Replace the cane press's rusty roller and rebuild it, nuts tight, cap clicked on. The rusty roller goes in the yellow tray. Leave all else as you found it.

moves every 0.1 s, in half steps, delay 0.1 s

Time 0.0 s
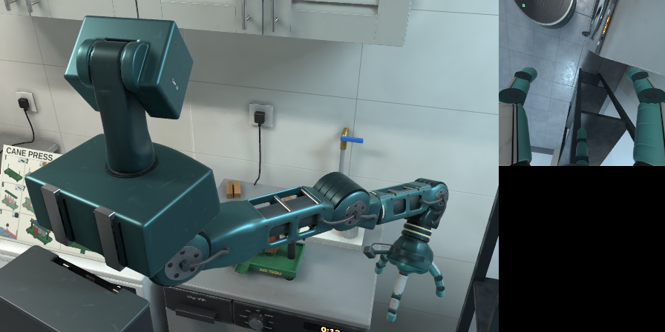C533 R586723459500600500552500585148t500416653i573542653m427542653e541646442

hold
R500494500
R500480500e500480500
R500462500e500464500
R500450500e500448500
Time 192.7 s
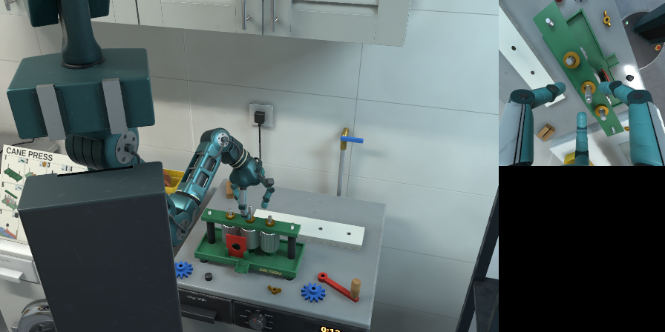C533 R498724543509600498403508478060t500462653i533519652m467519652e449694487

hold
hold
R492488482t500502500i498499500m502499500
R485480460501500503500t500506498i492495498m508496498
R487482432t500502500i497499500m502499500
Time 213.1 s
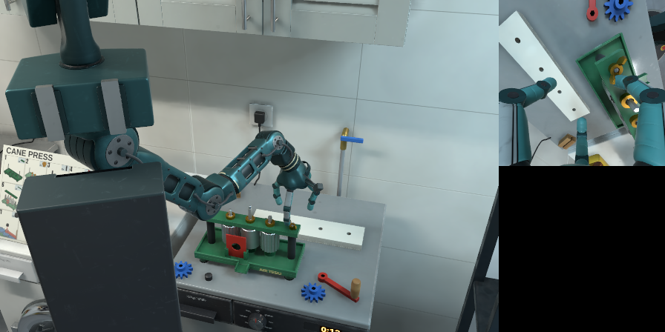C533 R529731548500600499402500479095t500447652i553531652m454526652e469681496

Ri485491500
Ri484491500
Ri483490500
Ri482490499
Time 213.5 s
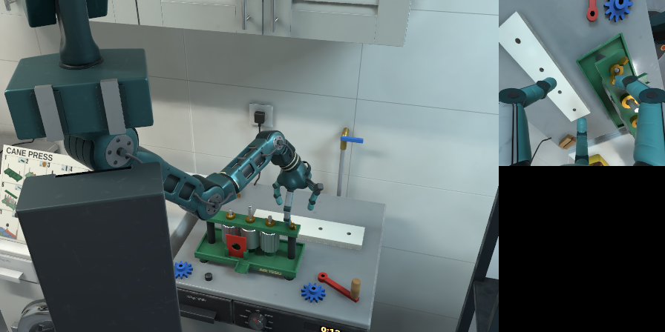C533 R529731548500600499402500479094t500447652i552530652m454526652e469681496

Ri481489499
Ri481489499
R503498504t500505500i496498500m505497500
R494498494t500511500i499500500m510494500
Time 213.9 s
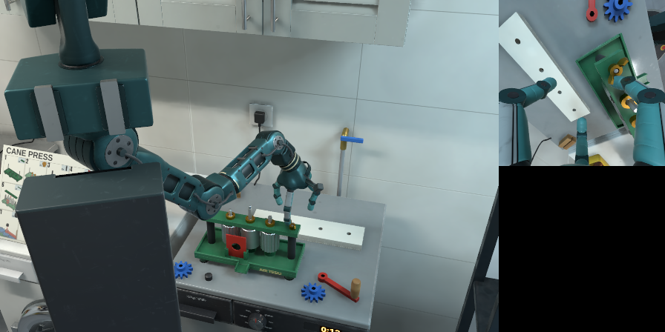C533 R529730548500600499402500479093t500447652i550529652m454526652e469681496

R486494488t500512500i501500500m510494500
R484488484t500512500m510494500
R486474488t500507498i487493499m509495498
R489458494t500517495i470483494m523487492
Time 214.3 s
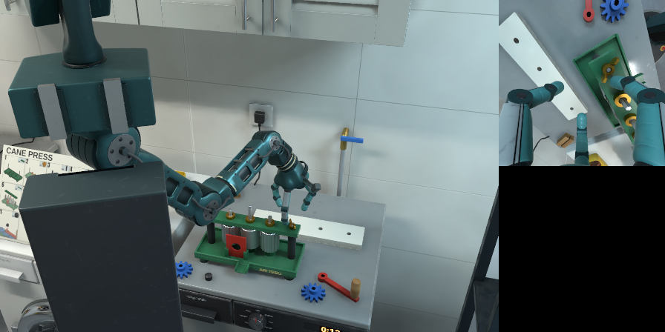C533 R527729546500600500402500478075t500461652i550529653m465520652e467684493

R483452511500498500500t500501500i498499500m501499500
R464454533500494500500t500498502i502501501m496502502
R441468554499492502500i505503502
R423488570499492502500i496498501
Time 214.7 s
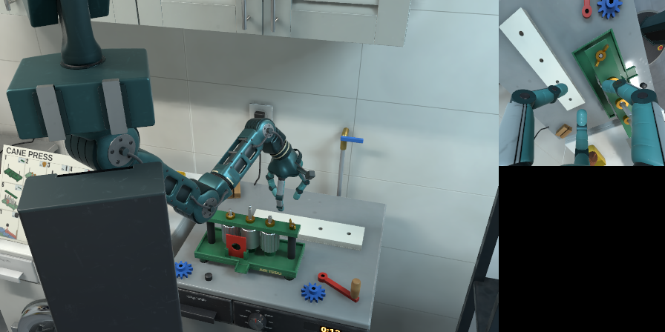C533 R521719550501600500403501476060t500465652i540523652m471517651e466683495

R410504569499490502500i496498500
R398510561500488500500i496498500
R394512545500486500500i496498500
R388516526500486500500
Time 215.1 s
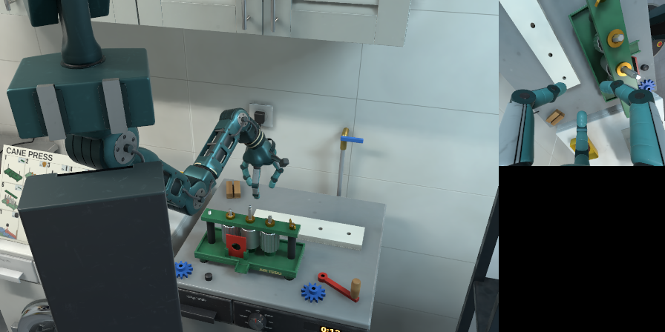C533 R502720563500600500405500468059t500463653i535520653m468518652e458683501

R385516510500486500500
R384516496500484500500
R383516489499484502500
R383516484499484502500
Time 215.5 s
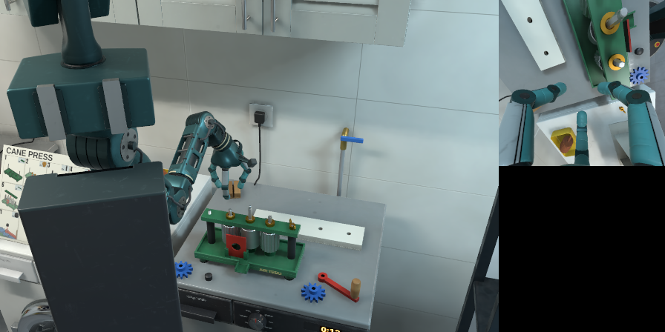C533 R476724564501600500410501457057t500463653i532519653m468518652e444690497

R384514482499484502500
R383514482499484502500
R383516484500484500500
R383516484500484500500
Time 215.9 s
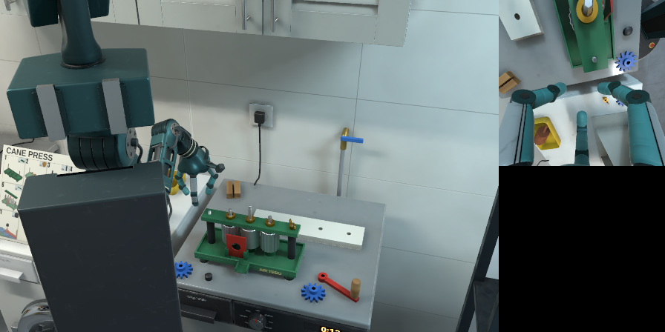C533 R455726561501600500414501448057t500463653i532519653m468518652e436693492

R386522483499484502500
R389532483499486502500
R399550484499486502500
R414572487499486502500
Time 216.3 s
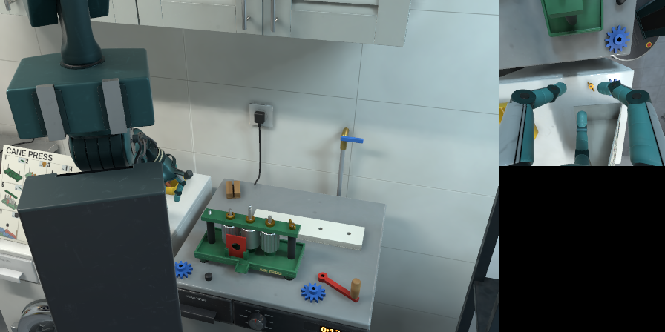C533 R432732558501600500420501440057t500463653i532519653m468518652e427696486

R439592492501488503500
R464606494501490503500
R483596498
R494572499500496500500
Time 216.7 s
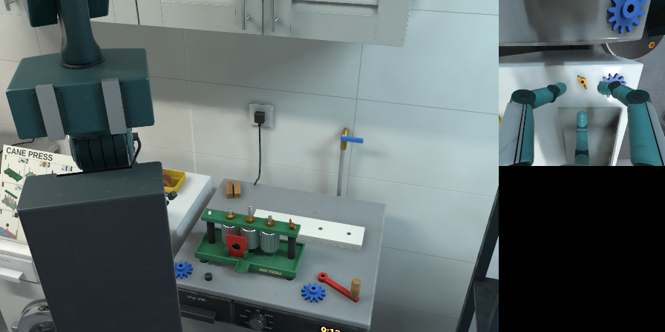C533 R420753556500600499426500433057t500463653i532519653m468518652e424698481

R500542500502496501500
hold
hold
R500498500
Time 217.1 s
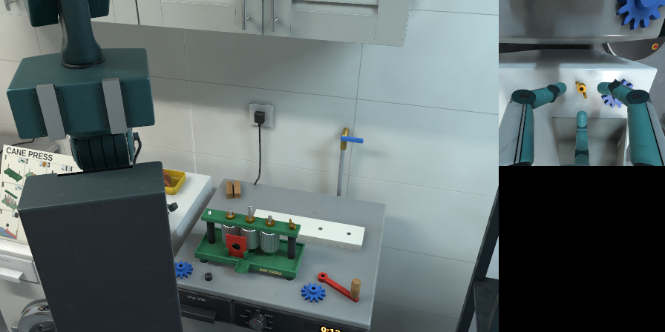C533 R420758556500600500427500432057t500463653i532519653m468518652e424698480

R500500500
hold
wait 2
R502518501500496500500t500506500i495497500m504498500
R504536502500490500500t500511500i490494500m509495500
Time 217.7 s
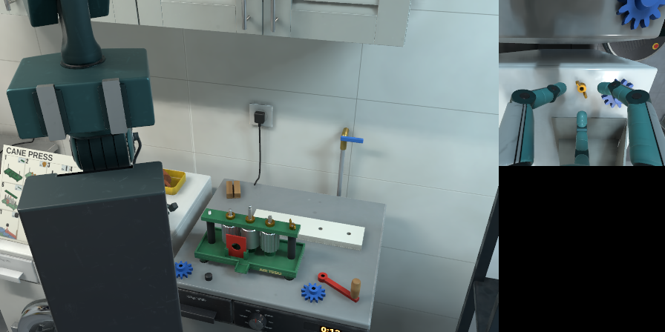C533 R420758556500600500427500432057t500464653i532518653m468518652e424698480

R502544501t500512500i489494500m510494500
R500536500500496500500t500512500i489494500m510494500
R500520500t500512500i489494500m510494500
Rt500512500i489494500m510494500
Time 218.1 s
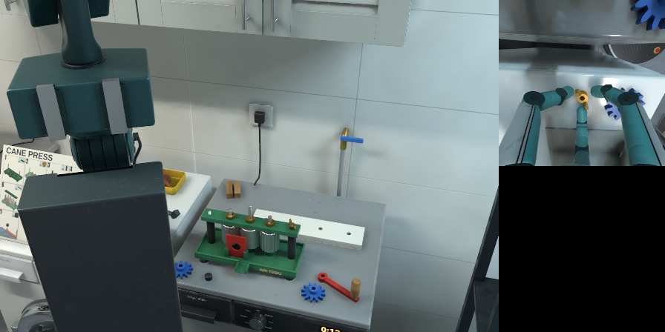C533 R420766556500600500430500428027t500480653i519511653m480511652e424698480

R498502499t500505500i493496500m510494500
Rt500505500i495497500m505497500
Rt500500499i500500499
Rt500506497i492495496m506496496
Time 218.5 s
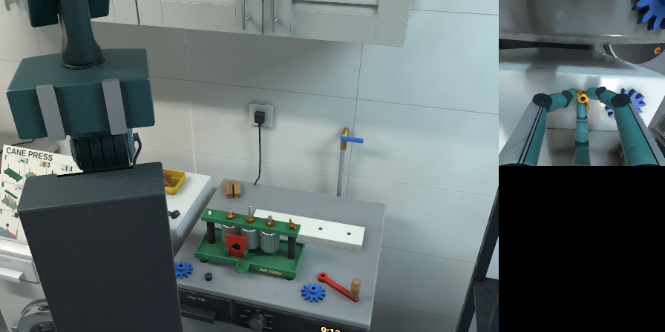C533 R420766556500600500430500428015t500486653i515508654m486508654e424698481

Rt500511494i485491491m513493492
Rt500514493i480488488m517490489
Ri481489489m516491490
Rt500512494
R500500500
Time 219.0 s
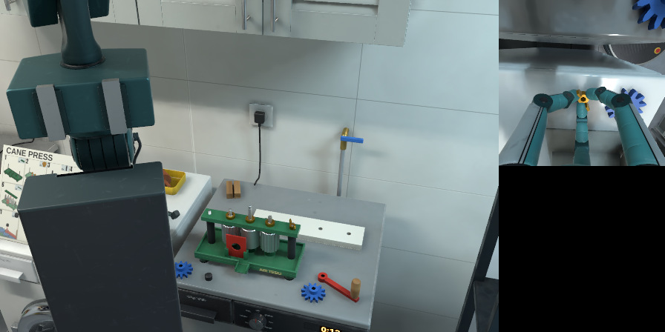C533 R420766556500600500430500428012t500488652i514508653m487507652e424698480

R500488500
R503470499
R516446500501506498500
R534428496500514500500
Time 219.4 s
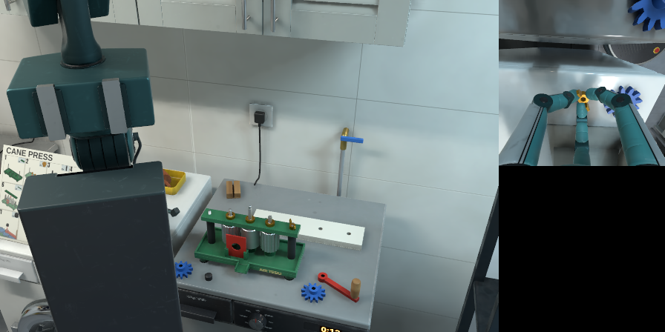C533 R421763556500600500430500429012t500488652i514508653m487507652e425698480

R554420493500522500500
R569422490498526499500
R576426489498528499500
R580430491498530499500
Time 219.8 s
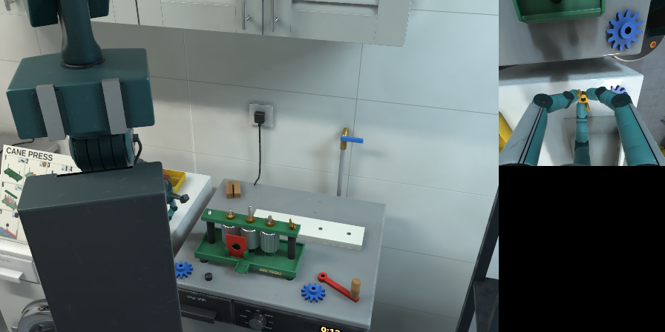C533 R432747554500600500420500440012t500488652i514508653m487507652e427699479

R583432490498532499500
R583432490500532500500
R583432490500532500500m516492491
R584436489498530499500m516492491
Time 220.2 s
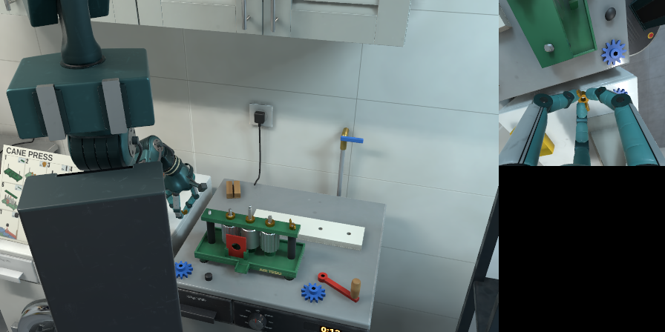C533 R449733552500600501409500460012t500488652i514508653m487507652e431698482

R584444489498526499500m517492491
R578458490498520499500m517492491
R558484493498514499500m517492490
R534508496499508497500m517492490
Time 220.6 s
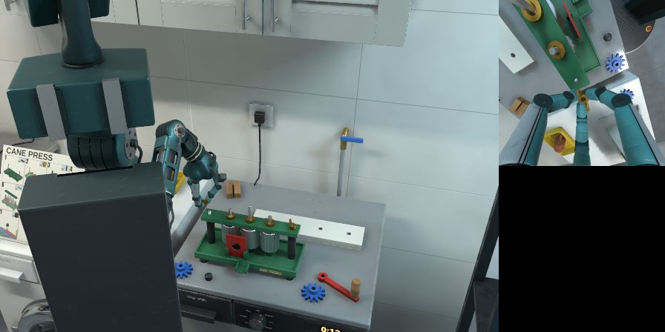C533 R465722550500600500403500476012t500488652i514508653m487507652e437695488

R513514498m517492490
Rm517492490
Rm517493490
R500500500m517493490
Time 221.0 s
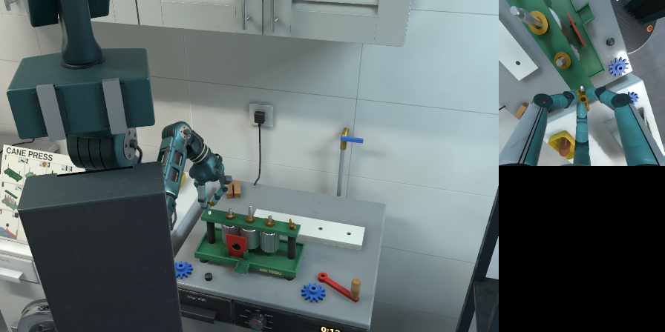C533 R468724550501600500402500478012t500488652i514508653m487507652e439695488

Rm517493490
Rt501511495m517493491
Rm517493491
Rm517493490
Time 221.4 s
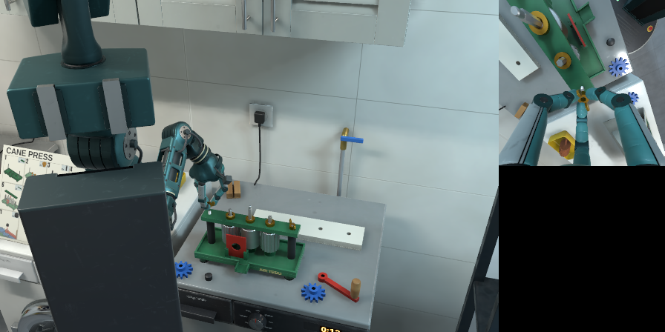C533 R468724550501600500402501478012t500488652i514508653m487507652e439695488

Rm517493490
Rt501511494m517493490
R500502500t501511494m517493490
R500508500t501511494m517493490
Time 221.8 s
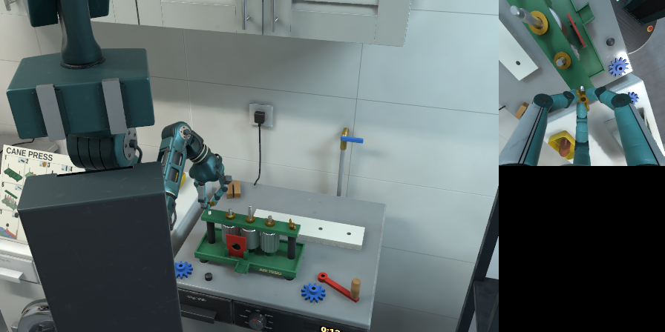C533 R468724550501600500402501478012t500488652i514508653m487507652e439695488

R500516500m517493490
R502520501m517494490
R502520501502500501500m517494490
R500518500t501511495m517494491
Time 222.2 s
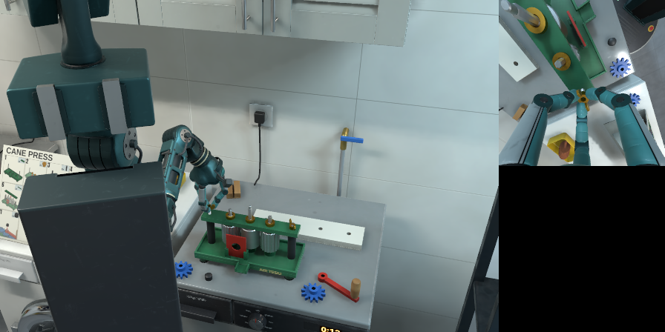C533 R468728550501600500402500478012t500488652i514508653m487507652e439696487

R500516500t501511495m517494491
R500510500t501511495m517494491
Rt501511494m517494491
Rt501511494m518494490
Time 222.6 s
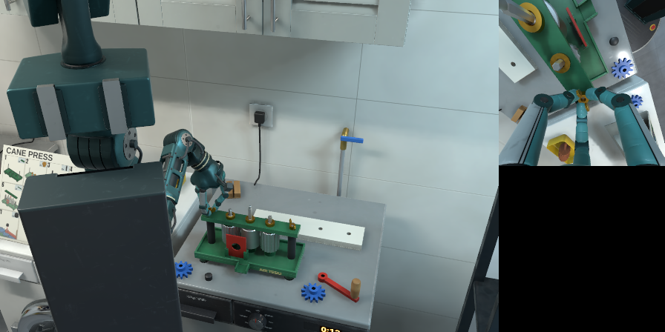C533 R468730550500600500402500478012t500488652i514508653m487507652e438696486

Rt501511494m518494490
Rt501508496i486492492m513495493
R498502499500502500500t500503499i495497498m505498498
R498502499500504500500t500499500i501500500m499500500
R498502499500506500500t500499500m499501500
R498502499499506502500t500498500i501501500m498501500
R498502499499506502500t500498500i502501500m498501500
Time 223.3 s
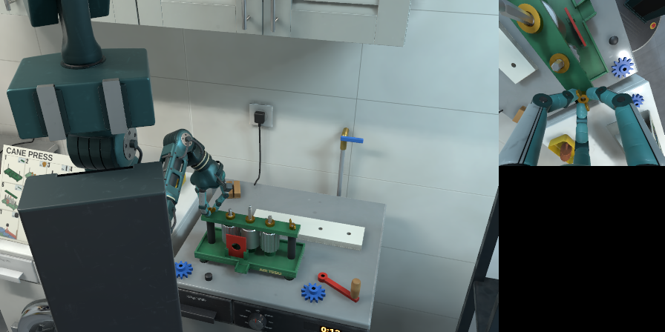C533 R468730550500600500402500481016t500486652i515509653m486508652e438696486

R500500500500506500500t500493500i505503500m495503500
R502498508t500486499i509505499m490506500
R503496515500498500500t500480499i513507499m486508500
R506496519500496500500t500482500i515509500m484509500
